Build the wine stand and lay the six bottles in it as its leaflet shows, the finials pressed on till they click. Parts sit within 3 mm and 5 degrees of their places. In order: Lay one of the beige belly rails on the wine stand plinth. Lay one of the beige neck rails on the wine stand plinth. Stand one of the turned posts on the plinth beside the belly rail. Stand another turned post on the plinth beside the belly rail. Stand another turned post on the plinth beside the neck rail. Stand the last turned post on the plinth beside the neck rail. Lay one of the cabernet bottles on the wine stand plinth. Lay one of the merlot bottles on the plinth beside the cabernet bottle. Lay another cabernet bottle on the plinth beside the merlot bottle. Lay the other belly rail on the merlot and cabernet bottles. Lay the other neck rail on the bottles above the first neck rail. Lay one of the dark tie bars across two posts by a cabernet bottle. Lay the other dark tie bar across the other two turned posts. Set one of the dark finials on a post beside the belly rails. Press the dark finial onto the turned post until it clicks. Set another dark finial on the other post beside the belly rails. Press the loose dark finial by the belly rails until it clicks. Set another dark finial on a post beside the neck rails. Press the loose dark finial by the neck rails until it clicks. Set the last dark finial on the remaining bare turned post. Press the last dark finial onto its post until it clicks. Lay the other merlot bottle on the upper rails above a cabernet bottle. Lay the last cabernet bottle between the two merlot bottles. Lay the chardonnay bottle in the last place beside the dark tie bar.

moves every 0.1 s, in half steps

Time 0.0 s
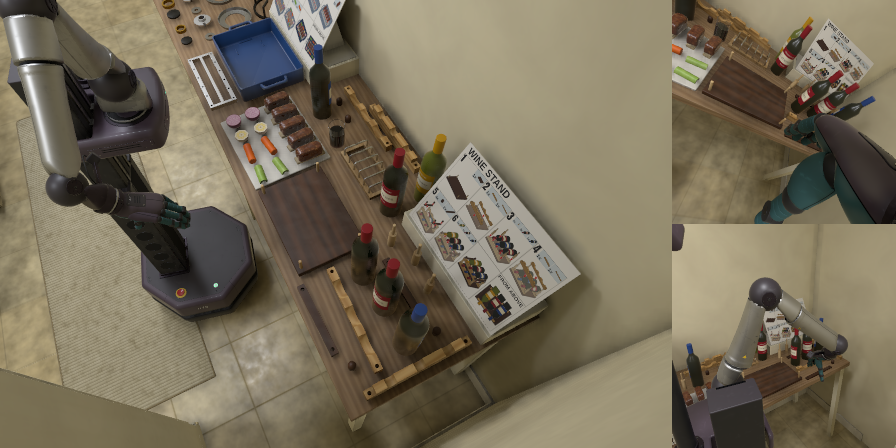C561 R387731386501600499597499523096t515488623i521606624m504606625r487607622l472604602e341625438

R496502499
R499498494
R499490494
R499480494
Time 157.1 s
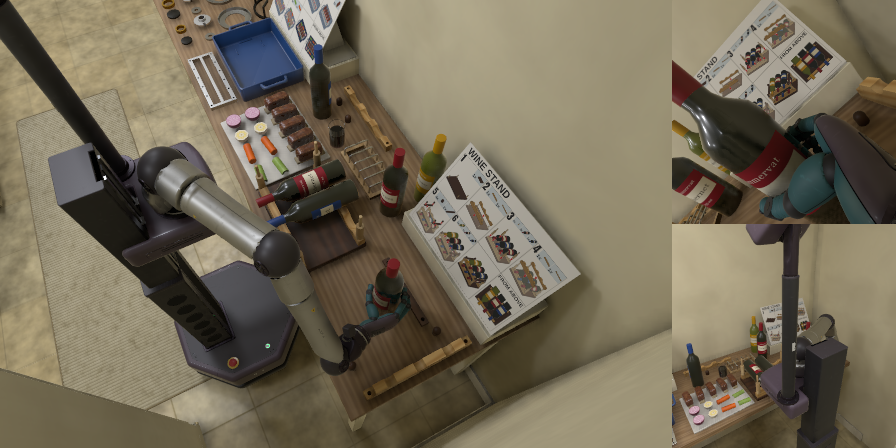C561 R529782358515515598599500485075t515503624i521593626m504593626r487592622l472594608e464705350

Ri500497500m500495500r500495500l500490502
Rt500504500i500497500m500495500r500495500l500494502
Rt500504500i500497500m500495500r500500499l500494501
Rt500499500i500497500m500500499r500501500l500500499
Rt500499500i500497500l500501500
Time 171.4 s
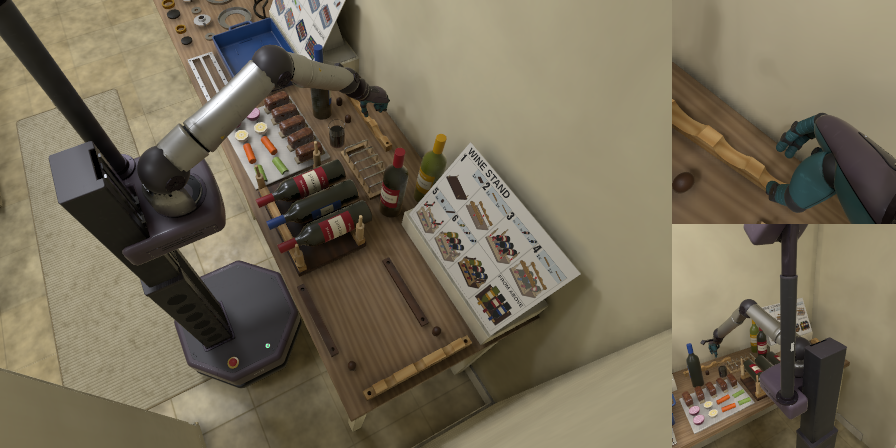C561 R526786526501600500587499549038t515521625i523574625m506573626r490540566l479539559e458678458

R503526520
hold
hold
hold
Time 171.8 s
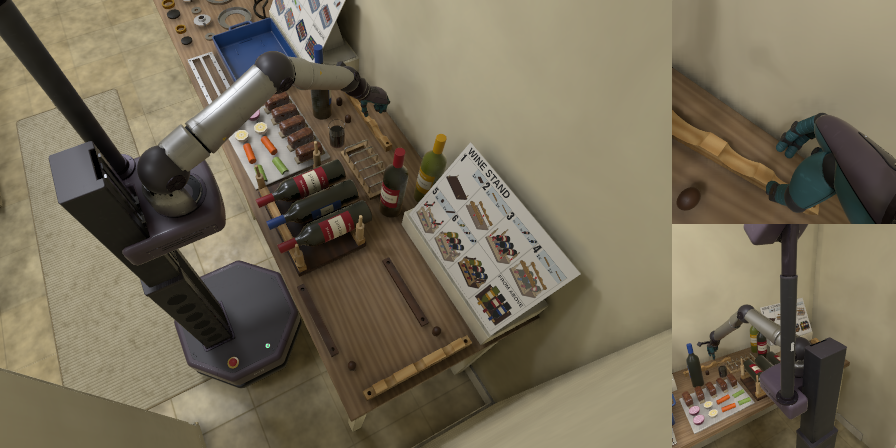C561 R527789529500600500590500545038t515521625i523574625m506573626r490540566l479539559e458683460

hold
hold
hold
R501496496
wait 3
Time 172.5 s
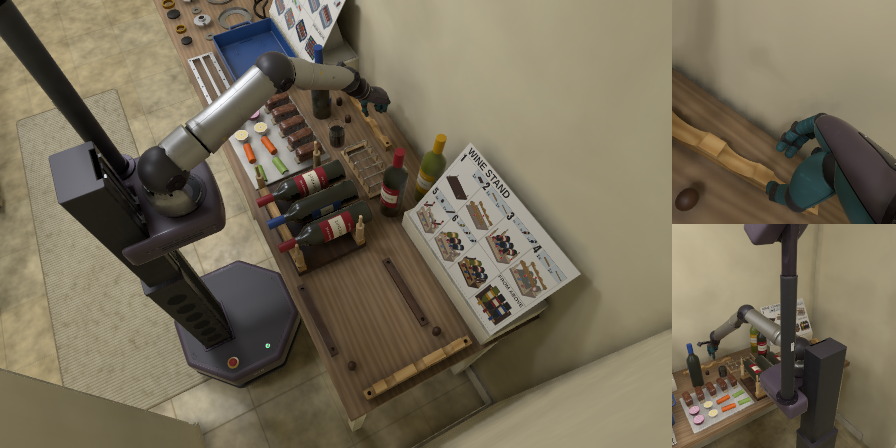C561 R527789529500600500589500545038t515521625i523574625m506573626r490540566l479539559e458683460

R501518496
R501542496
R499570494e509562509
R500582497e506572509
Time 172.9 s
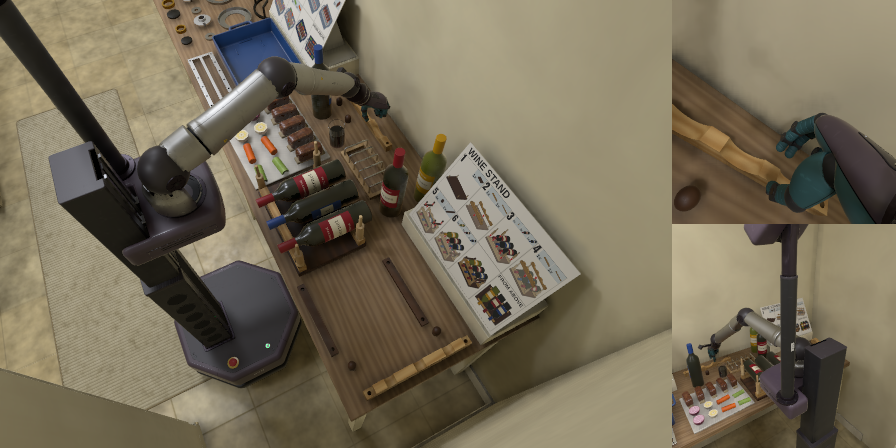C561 R527797529500600500589500545038t515521625i523574625m506573626r490540566l479539559e458688461

R500576497e506572509
R500558497e501556508
R498534496e499534504
Re500518503
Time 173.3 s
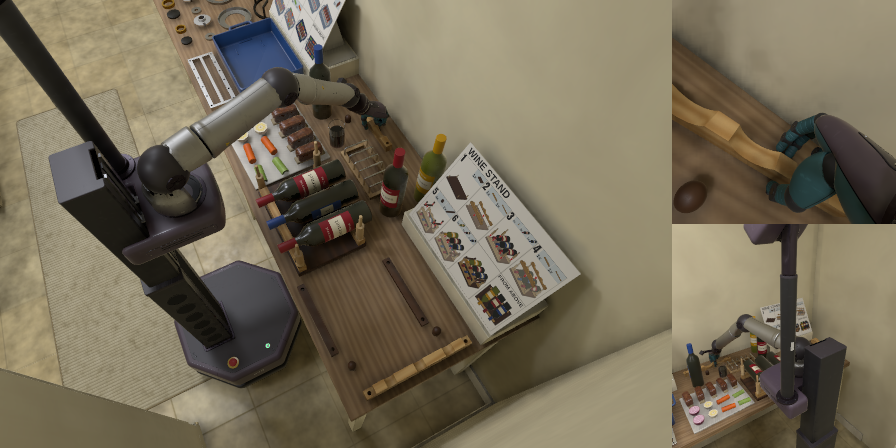C561 R527806528500600500589500545038t515521625i523574625m506573626r490540566l479539559e459697462

R497504498
hold
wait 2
Rt500506500i500496500m500494500
hold
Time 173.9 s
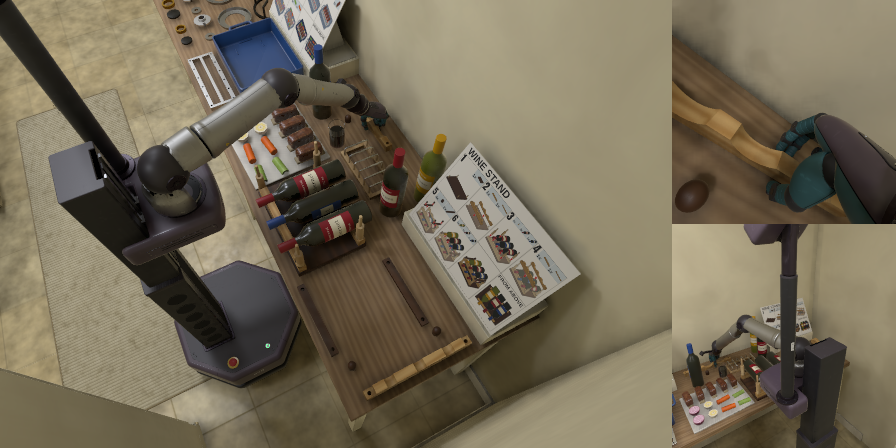C561 R527807529500600500589500545035t515522625i523573625m506572626r490540566l479539559e459698462

Rt500506500i500496500m500494500
Rt500505500i500496500m500494500
Rt500505500i500496500m500494500
Rt500500499i500496500m500494499
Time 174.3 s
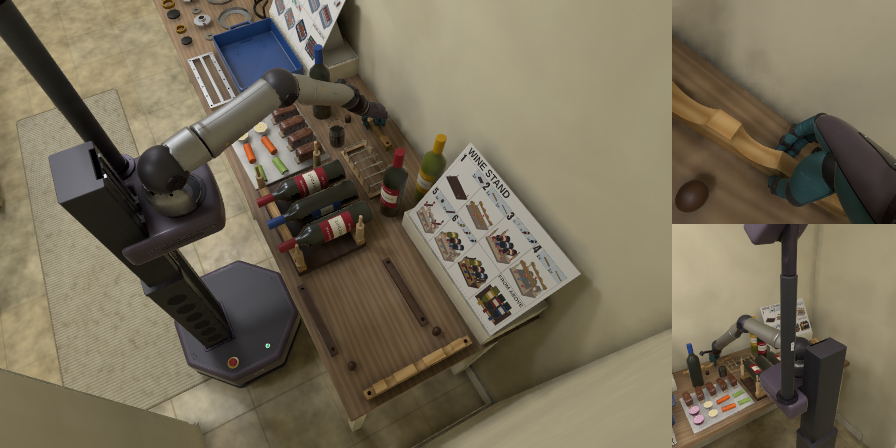C561 R527807529500600500589500545023t515528625i523567625m506565626r490540566l479539559e459698462

Ri500496500m500499499
Ri500496500
Rt499500500i500495500
Rt500501500i501500500m500499500
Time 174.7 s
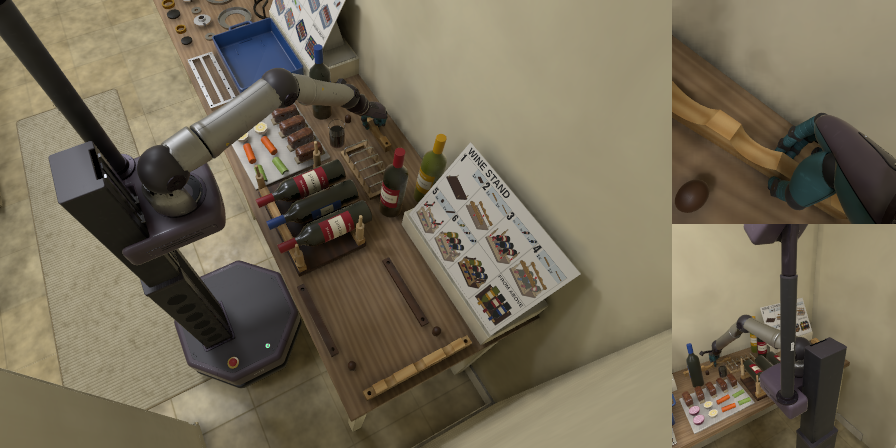C561 R527807529500600500590500545022t515526624i524563626m506563625r490540566l479539559e459698462

Rt501509498i500497498m500495498r500500499l500500499
Rt502518496i499493498m500492497r500500497l500500497
Rt502521494i498490497m499490496
Rr500500497l501500497
Rt502521494i498489497m499489496r500500497
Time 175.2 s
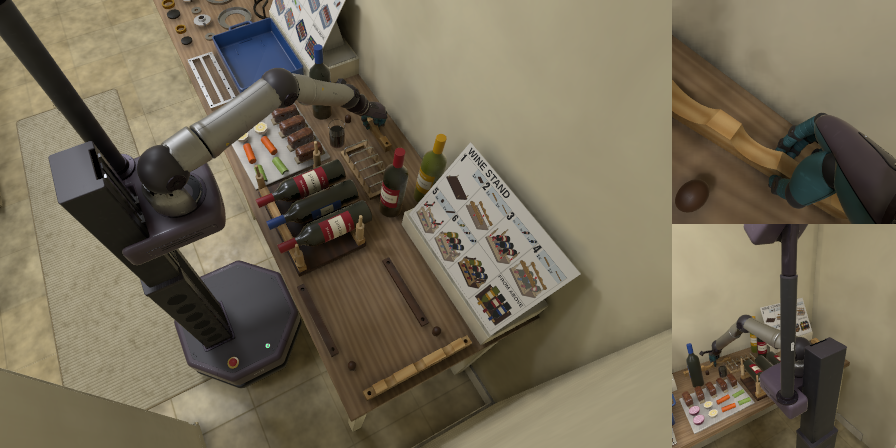C561 R527807529500600500589500545019t515528624i523562625m506562625r490540562l479539556e459698462

Rr500500497l501501498
Rr500500497l500501498
hold
Rt502521493r500501497l500500498
hold
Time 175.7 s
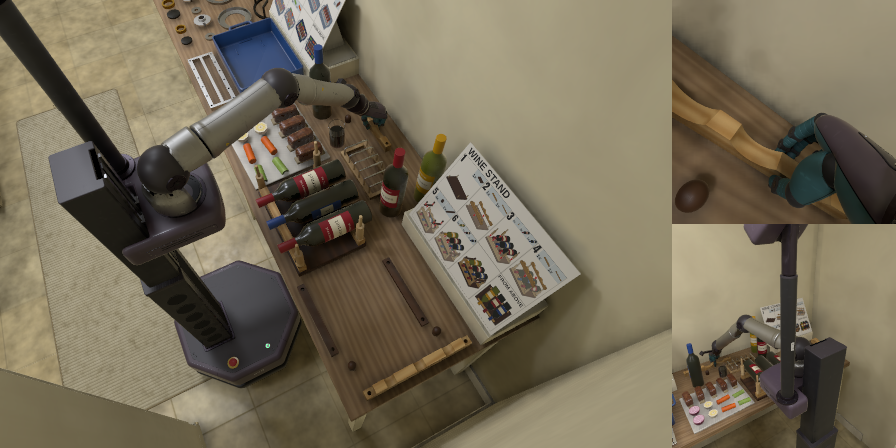C561 R527807529500600500589500545019t515528624i523562626m506562625r490540559l479540553e459698462

R500496497
R500480497r499501499l500501499
R500460497
R500438497
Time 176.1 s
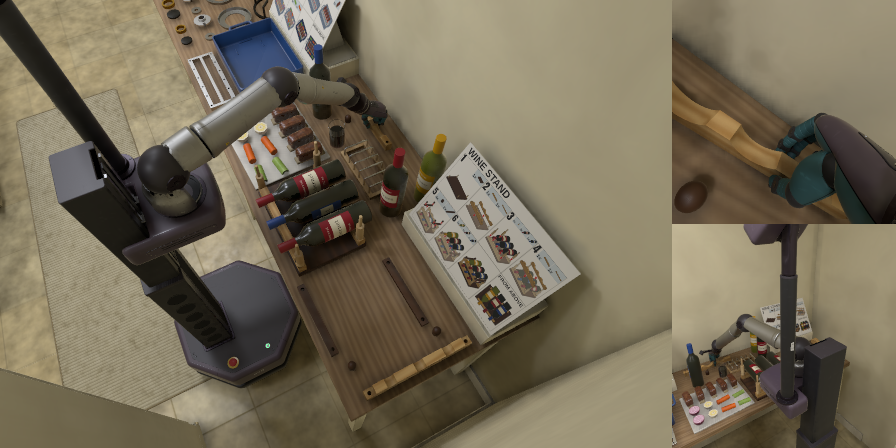C561 R527804529500600500589500545019t515528624i523562626m506562625r490542557l478541552e459696462

R496420495r500501499l500501499
R497396490
R496374485
R496360472
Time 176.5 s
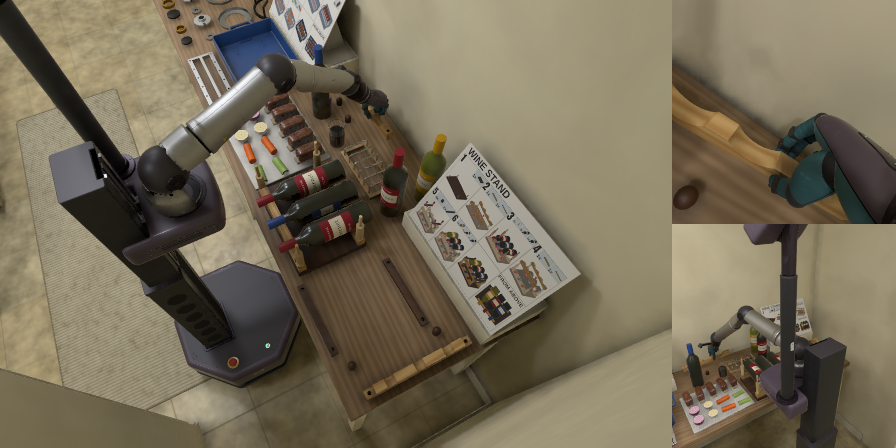C561 R527789528500600500590500545019t515529624i523562626m506562625r490542556l478542551e458683460

R493358458e496386445
R490366439502502501500e493386431
R487376419e491388421
R484392399502502504500e484392417
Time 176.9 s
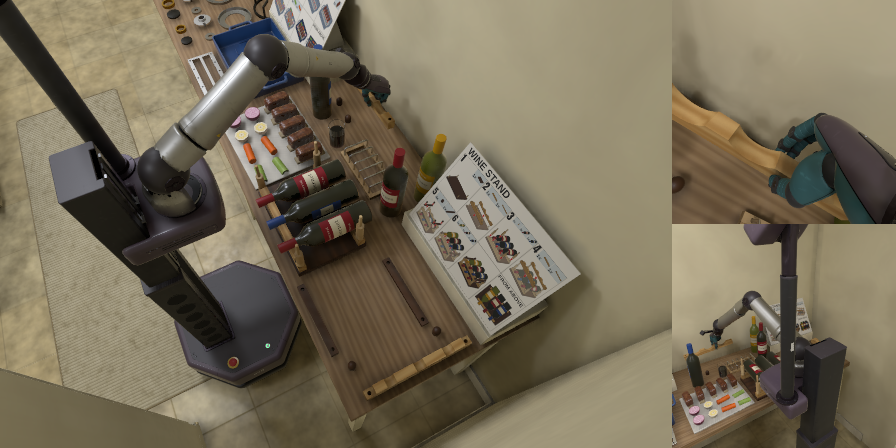C561 R526767520500600501590499544019t515529624i523562626m506562625r490542556l478542551e456663450

R480408384502502504500e479396410
R473422374
R467432369
R457438369503500502500
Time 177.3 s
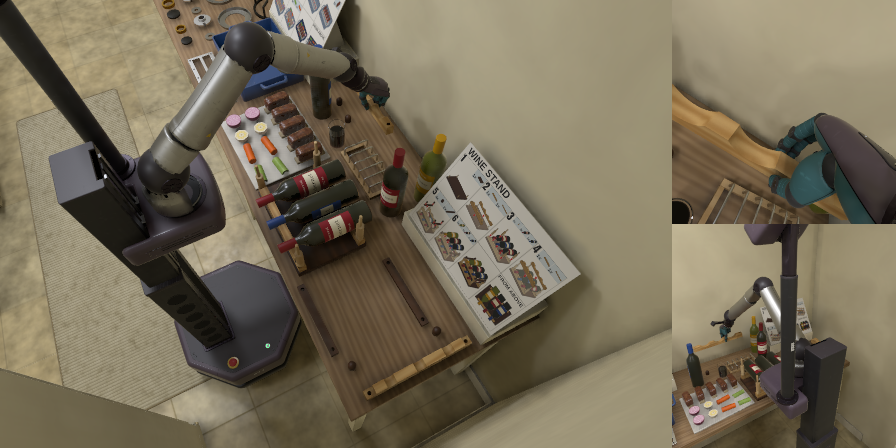C561 R523753500499600502590500543019t515529624i523562626m506562625r490542556l478542551e451645436

R449444369
R442450369
R438458368
R437468365502498501500
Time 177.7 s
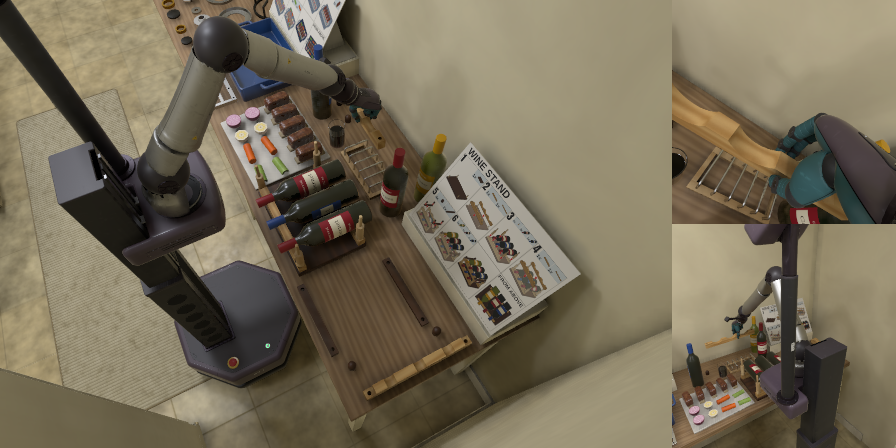C561 R514745479499600503590500543019t515529624i523562626m506562625r490542556l478542551e441632421

R441478363
R448492358503498502500
R455502358
R460516357503498502500
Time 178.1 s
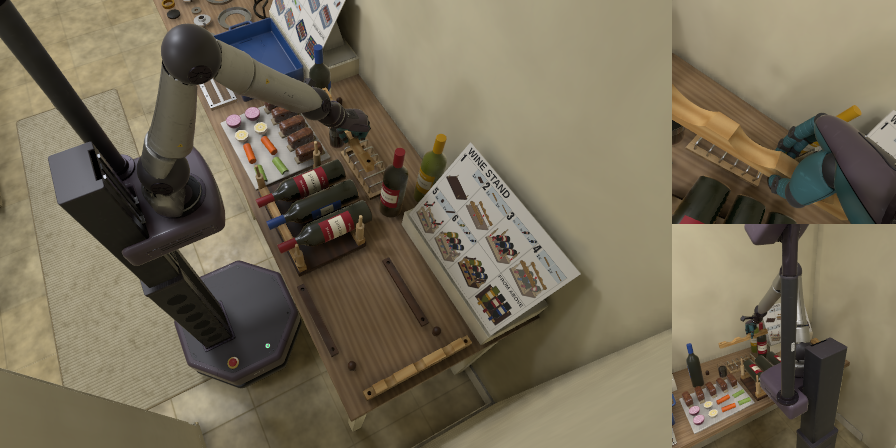C561 R505742457498600504590500544019t515529624i523562626m506562625r490542556l478542551e433626405

R467528362
R472550378503498502500
R477566402
R486570438
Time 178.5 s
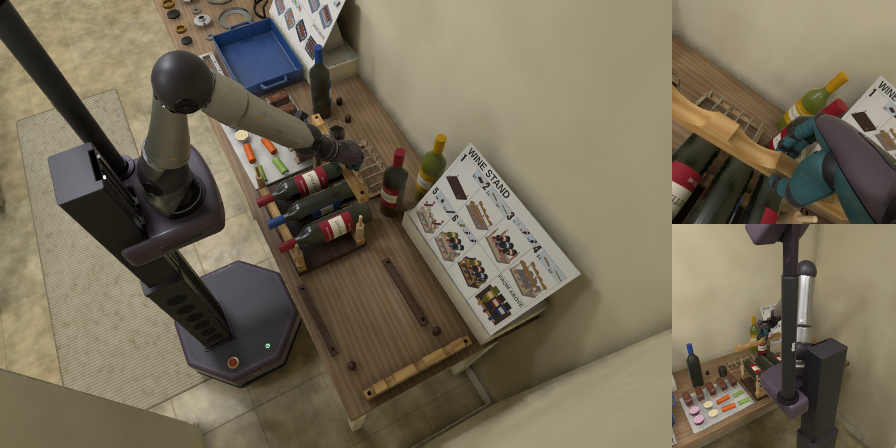C561 R501749436497600506589500545019t515529624i523562626m506562625r490542556l478542551e434627391

R491562469
R495540489
R496520495
hold
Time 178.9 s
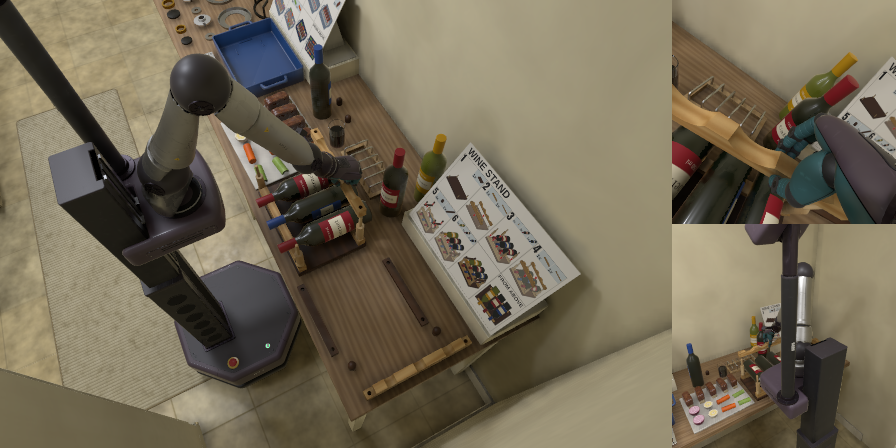C561 R500757432497600506589500545019t515529624i523562626m506562625r490542556l478542551e439629393

hold
hold
hold
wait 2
R496498502t501520493i498488495m500490496r500501500
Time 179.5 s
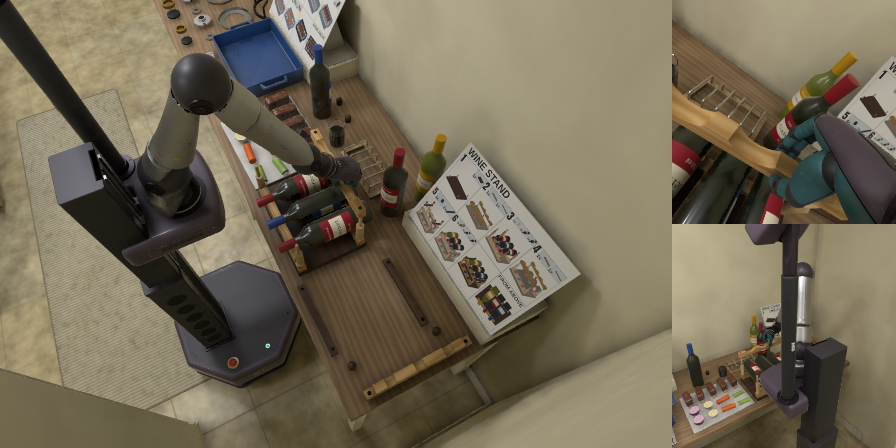C561 R500758432497600506589500545019t515529624i523562626m506562625r490542556l478542551e439629394

hold
R496500502
hold
hold
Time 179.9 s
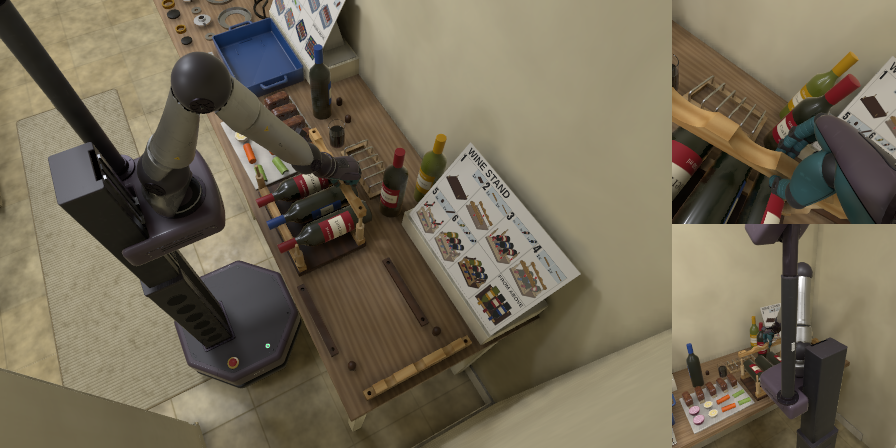C561 R499758432497600506589500545019t515528624i523562625m506562625r490543556l478542551e439629394

hold
R498506499
R500514500501500498500
R503520500
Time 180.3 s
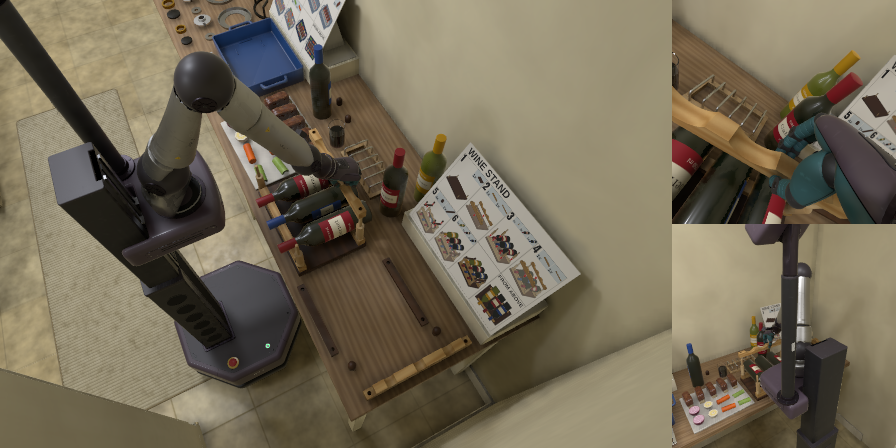C561 R500759432497600506589500545019t515528624i523562625m506562625r490543556l478542551e440630395

R503520500i499489496e521512523
R501518498
R497514500
R498512499
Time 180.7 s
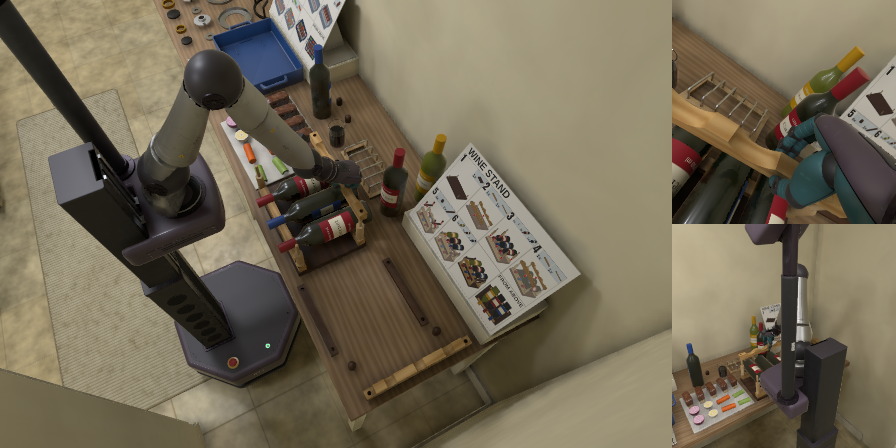C561 R500762432498600506589499545019t515528624i523562625m506562625r490543556l478542551e443632398

R498510499
hold
hold
hold
